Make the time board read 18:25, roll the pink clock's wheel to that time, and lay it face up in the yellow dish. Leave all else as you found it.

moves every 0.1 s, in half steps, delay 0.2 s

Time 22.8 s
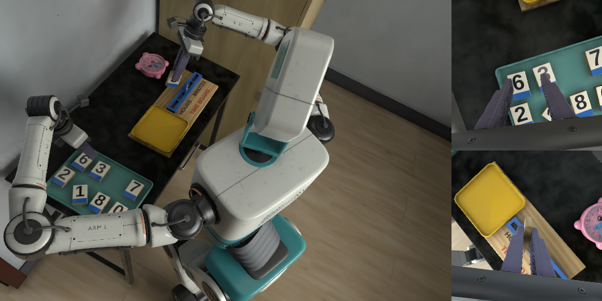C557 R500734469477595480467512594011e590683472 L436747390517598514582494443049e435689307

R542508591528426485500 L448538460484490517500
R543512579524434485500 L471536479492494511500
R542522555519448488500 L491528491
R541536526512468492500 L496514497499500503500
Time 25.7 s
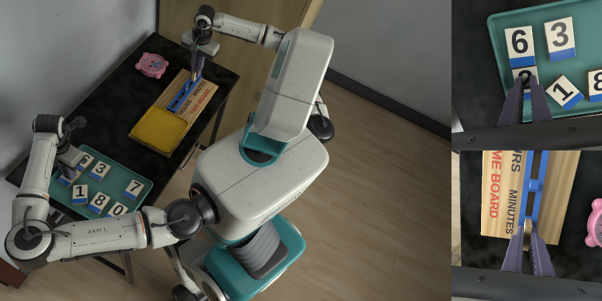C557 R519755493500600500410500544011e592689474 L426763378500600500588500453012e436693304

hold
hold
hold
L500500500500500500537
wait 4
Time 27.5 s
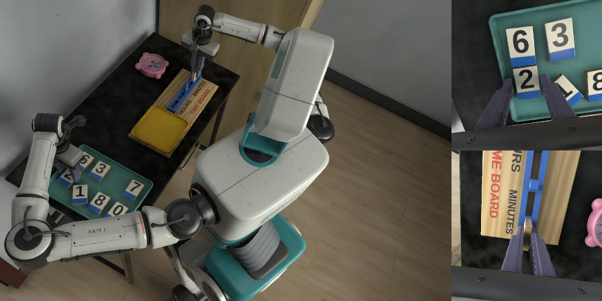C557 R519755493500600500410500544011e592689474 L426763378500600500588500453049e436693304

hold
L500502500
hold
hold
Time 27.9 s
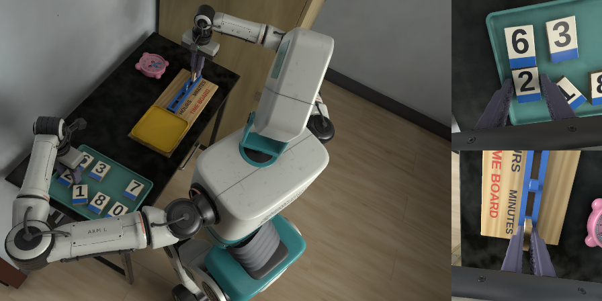C557 R519755493500600500410500544011e592689474 L425765378500600500588500453049e436694304

R500500500500498500523 L500500500500500500460
L500500500500500500460
L500500500500500500460
hold
L500500500500500500490
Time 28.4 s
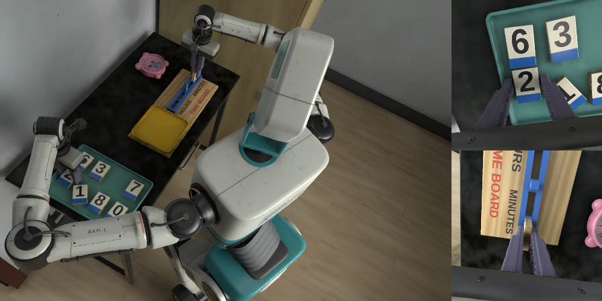C557 R519755493500600500410500544011e592689474 L425766378500600500588500453049e436694304

L500500500500500500490
L500500500500500500490
hold
R500494500 L500494500
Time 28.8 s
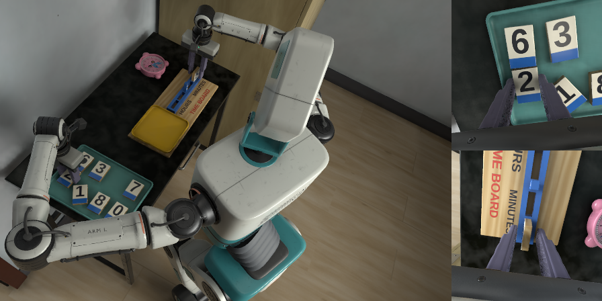C557 R519755493500600500410500544034e592689474 L425766378500600500588500453041e436694304

R500482500 L501484502
R495466491497508504500 L511474508503502496500
R489452479494520505500 L524464521507506492500
R479452459488538508500 L544458538511510486500
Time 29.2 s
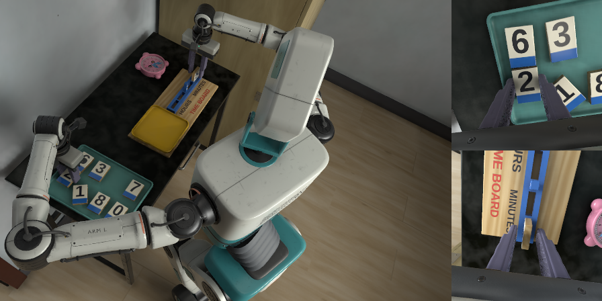C557 R519753493500600500410500544034e592688473 L426764378500600500588500453041e436693304

R465462437481558512500 L565458556517514480500e498484517
R458470423476570515500 L577462566521516476500
R455472417472574515500 L581464571525518474500
R454472416468576512500 L581464571527518475500
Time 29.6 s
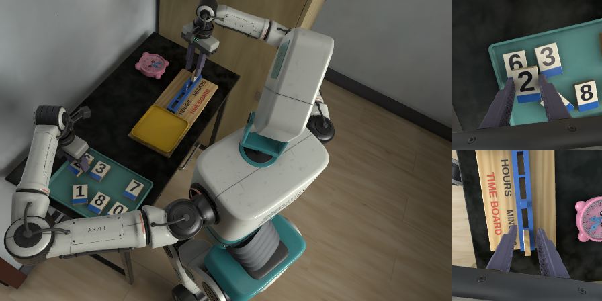C557 R514744484492599492426500568034e593685473 L435755386510599508585496447041e435691306

R454472416464574509500e514498502 L581462571528518476500
R454472416461572507500e512494501 L583460570528516476500
R455472417457572504500 L581460571528516476500
R455472417454570501500 L580460569529516478500
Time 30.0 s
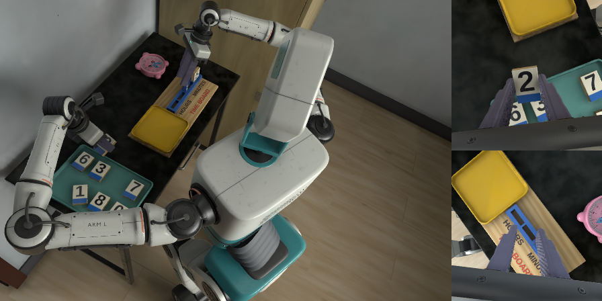C557 R504737465474594479474515595034e596685474 L453747402531592524575492434041e434691311

R455470417450568499500 L579460570530514480500
R455470417448564495500 L569466559527512482500e498504526
R455472417447562494500 L552474543519510485500
R457484425453552495500 L530482527512506492500
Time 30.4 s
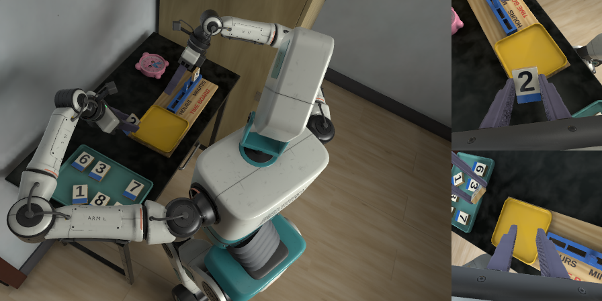C557 R494731446458584466524547585034e597684474 L471738418548579538565497424041e433692317

R459500438465536498500 L511492512505502497500
R463516454479522498500
R467528467490510498500e473502496 L499502498
R476528481
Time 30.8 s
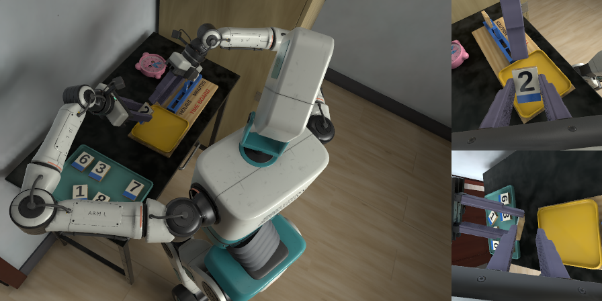C557 R485728430446572457553569549034e595685473 L479734425556571543561500421041e433692321

R486518489
R493510495
hold
hold
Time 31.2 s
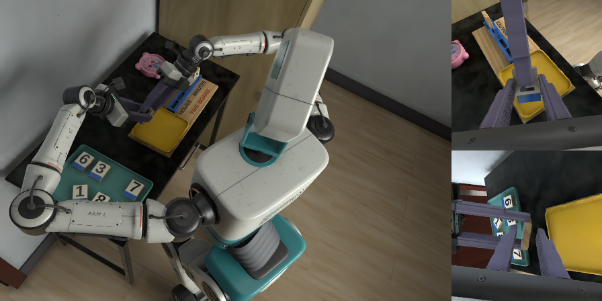C557 R479733425445571456556570543034e590685473 L479734425556571543561500421041e433693321

hold
R500500500501500502466
hold
R501500502500500500500
hold
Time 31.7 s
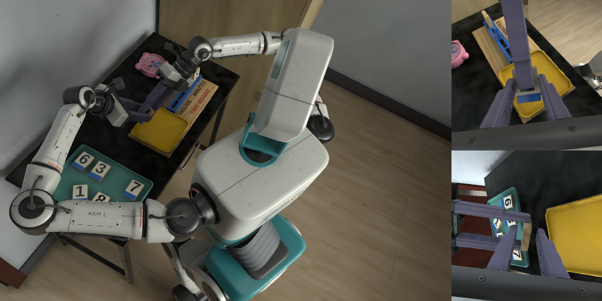C557 R479733424444571456556571544034e589686473 L479734425556571543561500421041e433693321

hold
hold
hold
hold
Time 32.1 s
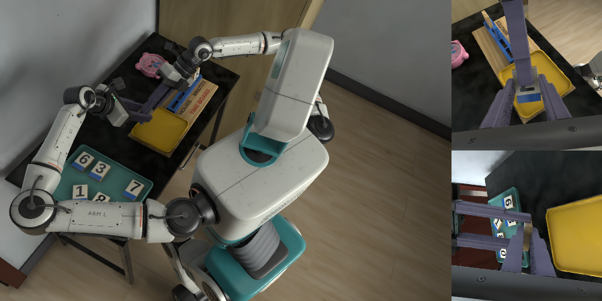C557 R479733424444570456555571544011e589686473 L479734425556571543561500421041e433693321

L500498500500500500510
L500498500500500500508
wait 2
R501496502 L495498496
R505494506503496501500 L493494490
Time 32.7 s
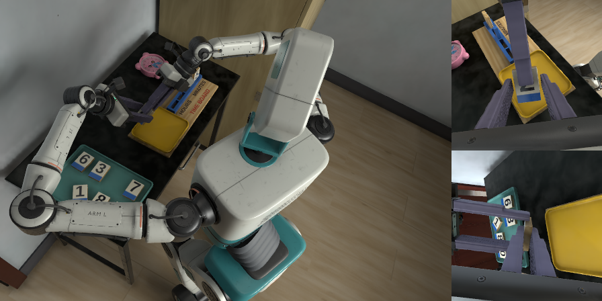C557 R479734425444571456556571544011e590686473 L479734425555571543561500421049e433693321

R514492522513486503500 L484496474495496503500
R524494542526472502500 L475502452486492507500
R532498558538458503500 L466514430478490514500
R534502570547446505500 L460528410472486519500
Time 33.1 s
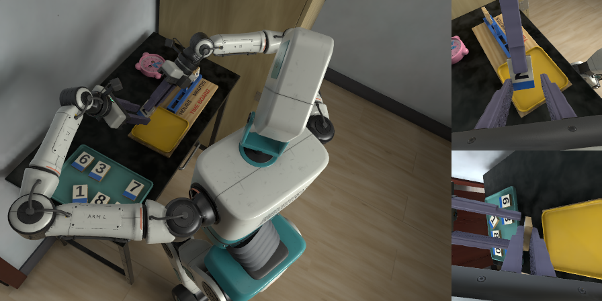C557 R481732428447573457551568553011e590686473 L476733420553573542563499423049e433692318

R536506578552440505500 L459534399468482521500
R536506578551436503500 L460534397469480523500
R536508578547432500500 L460536397467480524500
R536508578546428497500 L458536396467480524500e515498454
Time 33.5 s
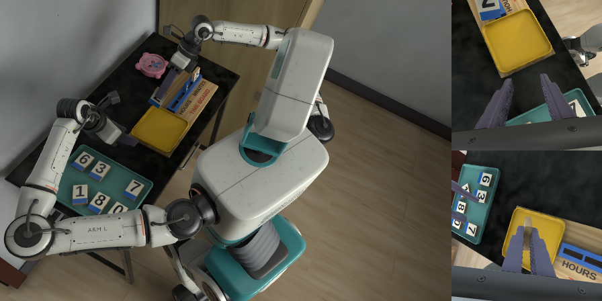C557 R489733444460585467518543588011e591685473 L468739400538587531573493432049e435691307

R536506578543428496500 L458534396470480525500
R537504580537426494500 L459532395473480525500
R537504580534424492500 L461534403474480524500
R537506580532424488500e477484490 L466538416478484523500
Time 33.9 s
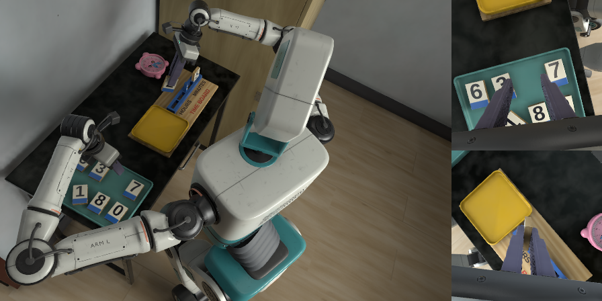C557 R497734462477595480467512594011e587683471 L459747377517598514584493446049e439692295

R536508574528426485500 L475540439482488518500
R537510567524432485500 L487538466489492510500
R537522546517448489500 L495528487
R537534519510470493500 L498514496
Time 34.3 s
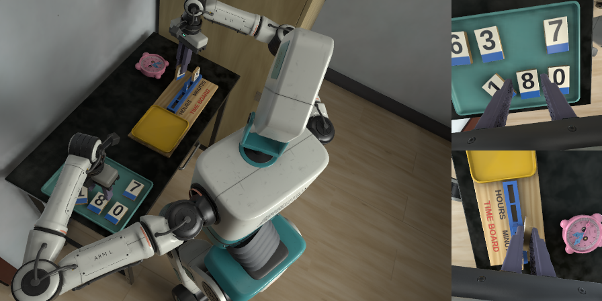C557 R505736479494600493421499562011e582681469 L452755361501600501590500457049e443696286

R532544501504486495500 L500504500
R522546495
R512538494 L501500502
R505524497
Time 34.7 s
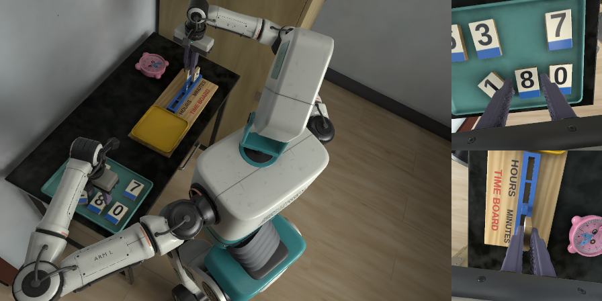C557 R512744483500600500410500544011e586683471 L452758360500600500591500458049e443697285

R504514498
R502506499
hold
hold
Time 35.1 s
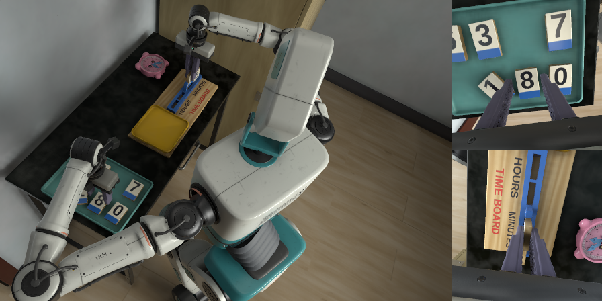C557 R514749483500600500410500544011e588686472 L452758360500600500591500458049e443697285

R498502501 L500510500
R497504499 L501520497
R499508498 L501526497
R502512499 L500526500
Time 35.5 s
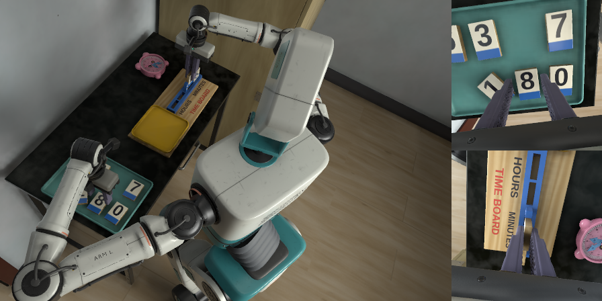C557 R514749483500600499410500544011e588686472 L452760360500600500591500458049e443697285

R501518502 L500522500
R500524500 L500516500
R500522500
R500516500 L500502500
